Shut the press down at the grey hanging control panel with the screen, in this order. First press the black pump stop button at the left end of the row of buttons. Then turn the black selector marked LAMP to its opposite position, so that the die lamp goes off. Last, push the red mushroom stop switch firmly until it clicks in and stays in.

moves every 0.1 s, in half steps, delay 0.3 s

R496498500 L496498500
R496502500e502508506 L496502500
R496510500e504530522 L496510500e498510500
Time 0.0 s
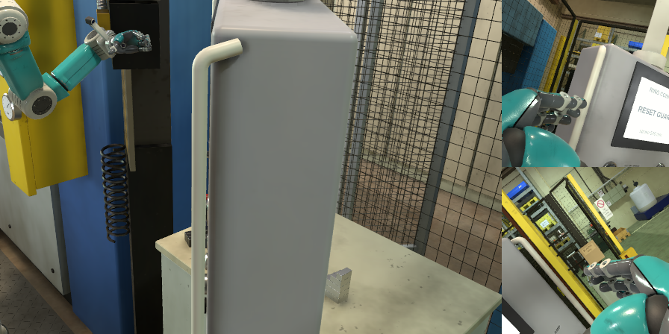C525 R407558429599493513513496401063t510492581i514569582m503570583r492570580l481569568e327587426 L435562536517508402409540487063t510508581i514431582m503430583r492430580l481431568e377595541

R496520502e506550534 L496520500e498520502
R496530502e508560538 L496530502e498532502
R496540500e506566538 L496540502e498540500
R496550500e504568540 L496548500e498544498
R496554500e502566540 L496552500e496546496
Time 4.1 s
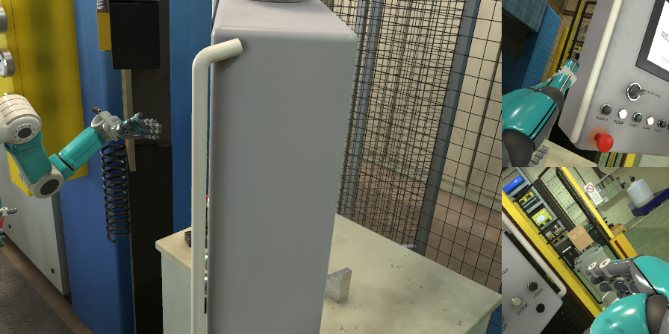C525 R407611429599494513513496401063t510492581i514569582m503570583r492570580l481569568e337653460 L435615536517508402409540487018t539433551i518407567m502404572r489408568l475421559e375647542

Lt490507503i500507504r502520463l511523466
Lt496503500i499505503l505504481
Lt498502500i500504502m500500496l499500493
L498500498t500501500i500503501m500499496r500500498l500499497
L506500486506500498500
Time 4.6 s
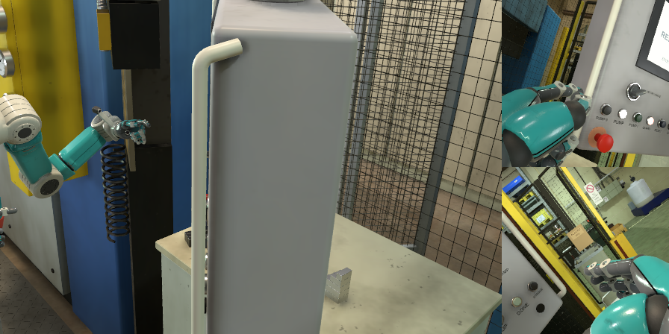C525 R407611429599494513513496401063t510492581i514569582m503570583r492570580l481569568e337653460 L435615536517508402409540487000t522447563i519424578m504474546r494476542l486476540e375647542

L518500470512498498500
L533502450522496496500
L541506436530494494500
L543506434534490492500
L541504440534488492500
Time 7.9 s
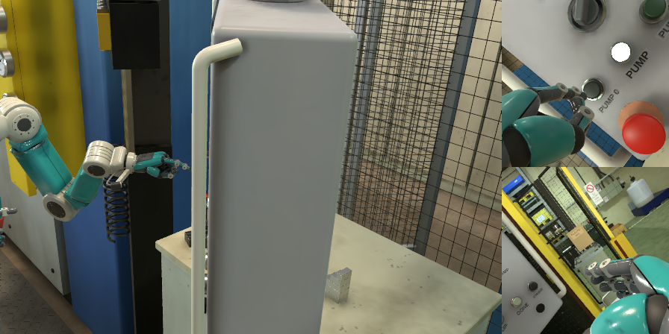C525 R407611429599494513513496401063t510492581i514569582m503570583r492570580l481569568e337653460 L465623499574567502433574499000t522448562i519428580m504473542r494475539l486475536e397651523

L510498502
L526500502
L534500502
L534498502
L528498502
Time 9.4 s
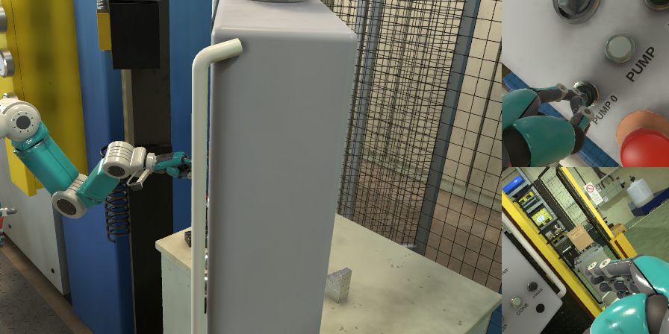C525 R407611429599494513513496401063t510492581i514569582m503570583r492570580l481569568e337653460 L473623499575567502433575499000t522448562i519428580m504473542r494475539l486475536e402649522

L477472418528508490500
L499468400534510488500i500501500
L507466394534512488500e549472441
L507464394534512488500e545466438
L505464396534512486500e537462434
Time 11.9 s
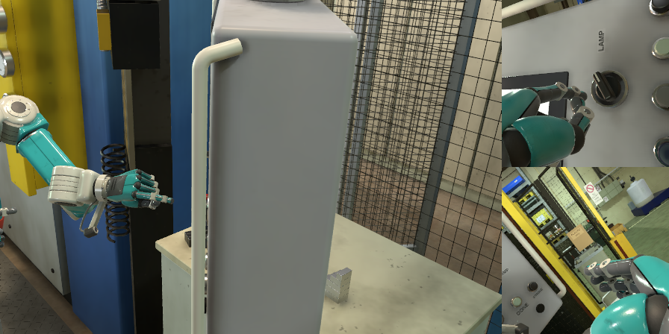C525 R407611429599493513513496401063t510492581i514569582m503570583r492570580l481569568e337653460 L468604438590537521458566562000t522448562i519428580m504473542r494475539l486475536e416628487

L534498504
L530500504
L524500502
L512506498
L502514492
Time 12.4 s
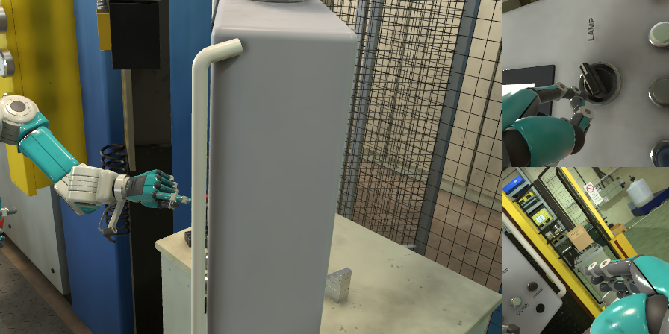C525 R407611429599494513513496401063t510492581i514569582m503570583r492570580l481569568e337653460 L478604439590538522457566562000t522448562i519428580m504473542r494475539l486475536e418624487

L496518490
L494518490502500500500i502500500
L496516488i503500501
L498510486i504502501
L496504488i505502501
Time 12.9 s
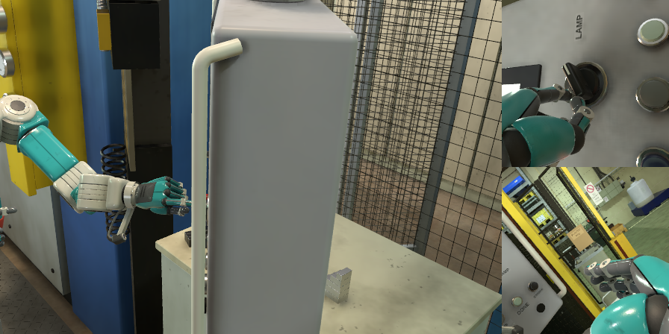C525 R407611430599493513513495401063t510492581i514569582m503570583r492570580l481569568e337653460 L479608437590538522457566562000t522448562i515426579m504473542r494475539l486475536e418624486

L496498490
L494496490i506498500
L494498490i506497499
Li507496498
L494500494i507496498
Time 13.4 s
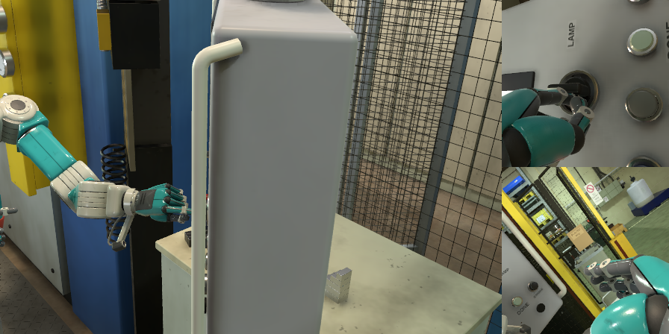C525 R407611430599494513513495401063t510492581i514569582m503570583r492570580l481569568e337653460 L480608435590538522457566562000t522448562i515432582m504473542r494475539l486475536e417622484

L488500502i508494498
L476500510i509493498
L460498512i508493498
L450498509i507494497
L450496507
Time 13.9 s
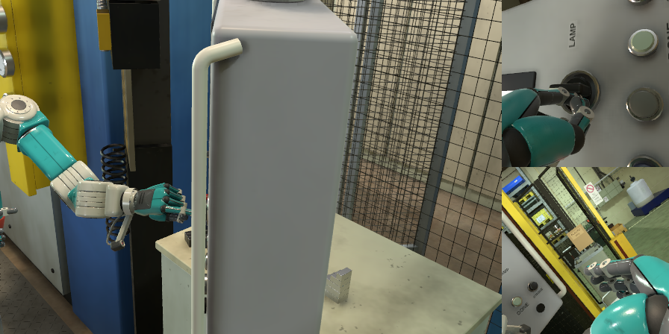C525 R407611429599494513513496401063t510492581i514569582m503570583r492570580l481569568e337653460 L478608436590538522457566562000t522448562i519432582m504473542r494475539l486475536e417624485

L458496506i498498499
L476498506i496500500
Li496499499
Li497500500
Li498498499
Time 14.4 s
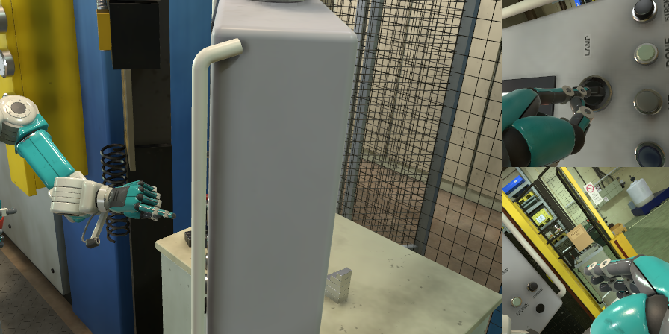C525 R407611429599493513513496401063t510492581i514569582m503570583r492570580l481569568e337653460 L468608437590538522458565563000t522448562i522428581m504473542r494475539l486475536e414629487

L494500504498500500500
L492506518494498502500
L492514538488496504500
L489528562480494506500
L485540584474492510500
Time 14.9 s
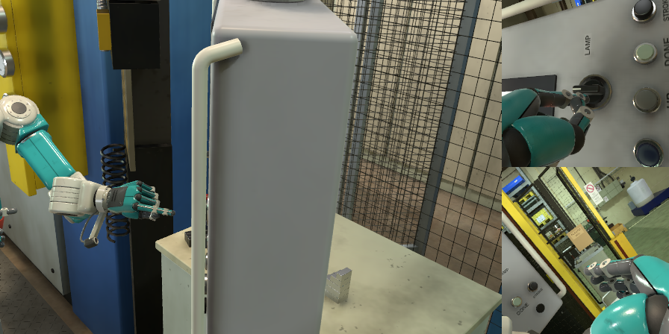C525 R407611429599493513513496401063t510492581i514569582m503570583r492570580l481569568e337653460 L468609438590539522457566561000t522448562i518430582m504473542r494475539l486475536e414631488

L485546596470490512500e487548572
L483548602468488512500e481544578
L483548602466488512500e471540580
L483548602466488510500e463534582
L483550602468488510500
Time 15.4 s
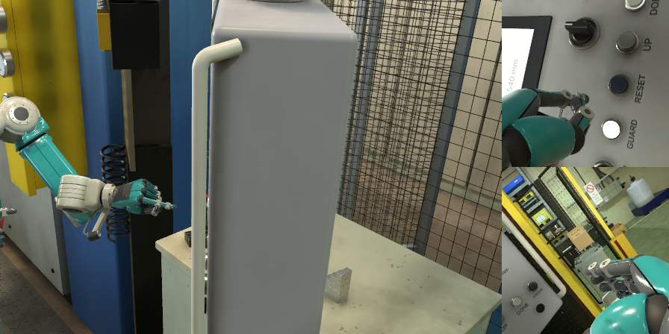C525 R407611429599494513513496401063t510492581i514569582m503570583r492570580l481569568e337653460 L465620459584551517447574541000t522448562i518430582m504473542r494475539l486475536e411643505

L483550602468488512500
L483550602466488512500
L485548598468490512500
L503538578474492510500
L521526554482494506500
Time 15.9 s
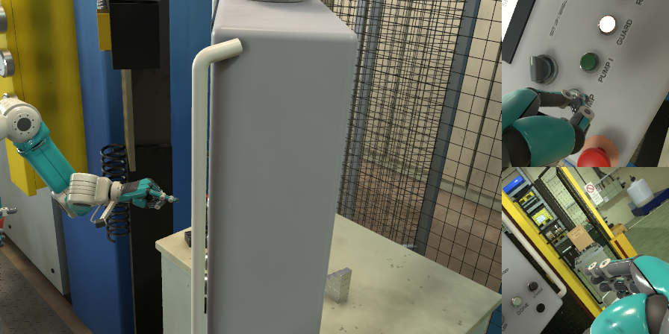C525 R407611429599494513513496401063t510492581i514569582m503570583r492570580l481569568e337653460 L461633486578563507437577511000t522448562i518430582m504473542r494475539l486475536e398649528

L530514528
L530504508498498500500e522492502
L526498500
L522496500
L518496502
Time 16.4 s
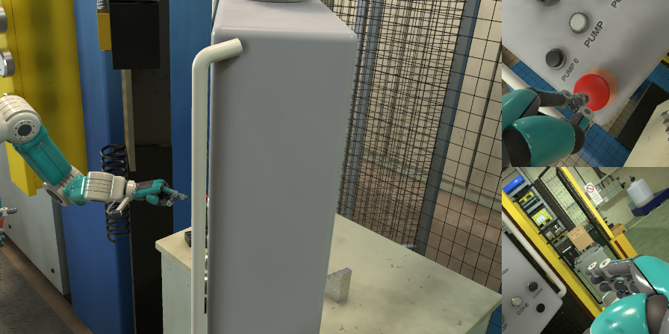C525 R407611429599494513513496401063t510492581i514569582m503570583r492570580l481569568e337653460 L466640498574567502433574498000t522448562i518430582m504473542r494475539l486475536e394648536

L520500502i501497498
L514500500i501496498
L506502500i501496498
L494502500i501495497
L480502502i501494496
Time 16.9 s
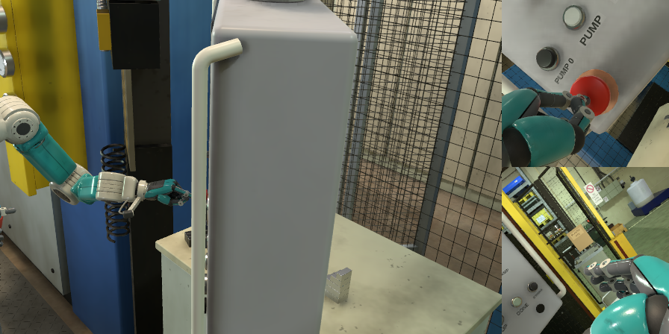C525 R406611429599493513513496401063t510492581i514569582m503570583r492570580l481569568e337653460 L470639498575566502434575498000t522449563i518433583m504473542r494475539l486475536e398647535

L456500502i501495497
L434498505i500498498
L426496513
L434498521
L450500521e462494524
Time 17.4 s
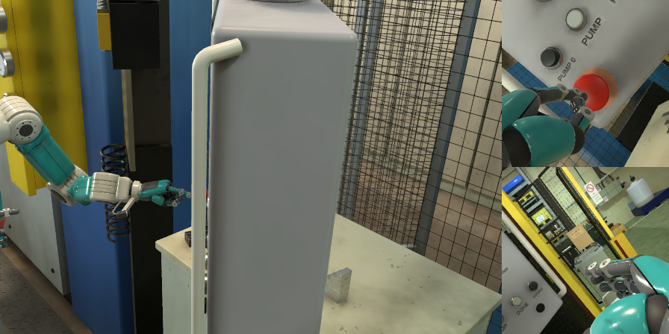C525 R407611429599494513513496401063t510492581i514569582m503570583r492570580l481569568e337653460 L463640499574567502433574498000t522448563i519427580m504473542r494475539l486475536e392649537

L468500516e474492520
L484498508
hold
hold
hold
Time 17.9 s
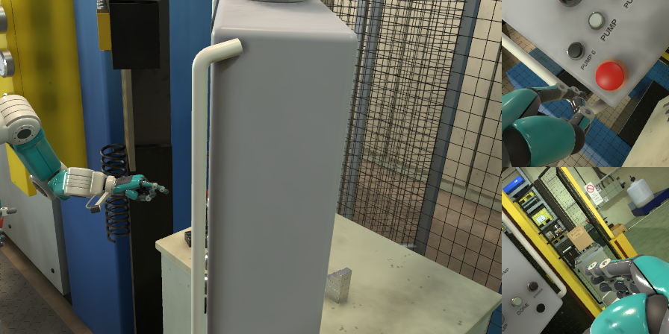C525 R407611429599493513513496401063t510492581i514569582m503570583r492570580l481569568e337653460 L452639503574567502433574498000t522448563i519427580m504473542r494475539l486475536e382648542

hold
hold
L496500502
hold
L496498500
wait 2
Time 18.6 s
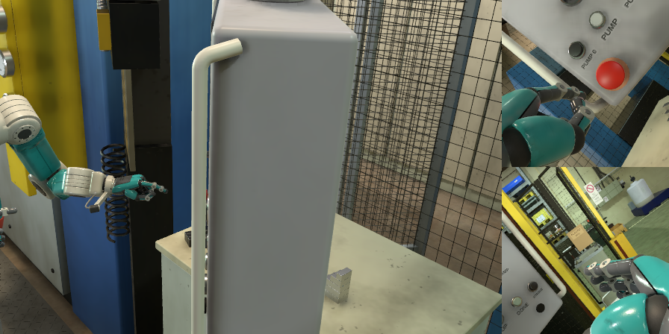C525 R407611429599494513513496401063t510492581i514569582m503570583r492570580l481569568e337653460 L452640503574567502433574498000t522448563i519427580m504473542r494475539l486475536e382647542

hold
hold
hold
hold
hold
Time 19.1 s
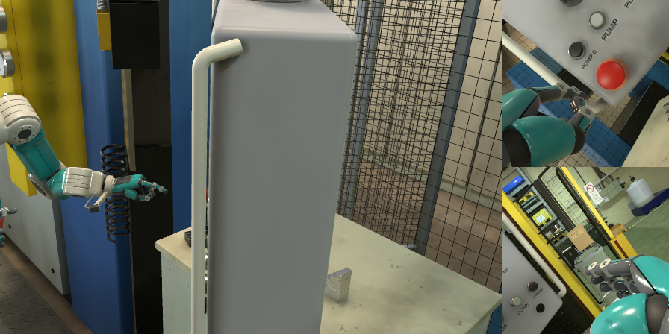C525 R407611429599494513513496401063t510492581i514569582m503570583r492570580l481569568e337653460 L452639503574567502433574498000t522448563i519427580m504473542r494475539l486475536e382648542

hold
hold
hold
hold
hold
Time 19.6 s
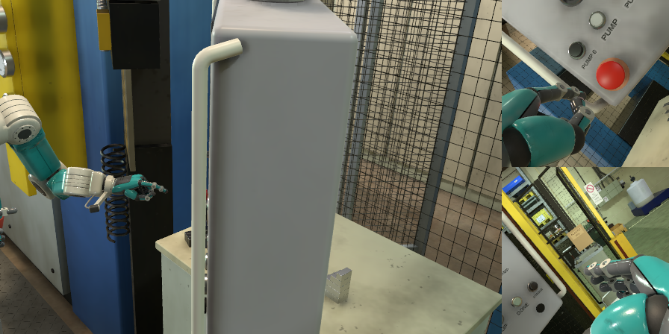C525 R407611429599494513513496401063t510492581i514569582m503570583r492570580l481569568e337653460 L452639503574567502433574498000t522448563i519427580m504473542r494475539l486475536e382648542

done
